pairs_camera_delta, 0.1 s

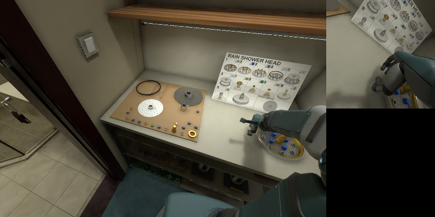R 443 110 650, 2 68 73, 56 -61 56, 13, tips 17 27 107, 17 67 108, 6 44 74. Base. Camera 581, 0 -70 -72

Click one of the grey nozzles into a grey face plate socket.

position x=-57 y=-8 z=+4 rotation rx=+0.0 ry=-4.9 rz=-4.3 grip=+1 thumb thumb_x=+0 thumb_y=+0 thumb_z=+0 index index_x=+0 index_y=+0 index_z=+0 middle middle_x=+0 middle_y=+0 middle_z=+0 | base forward=+0 left=+0 turn_left=+0.0
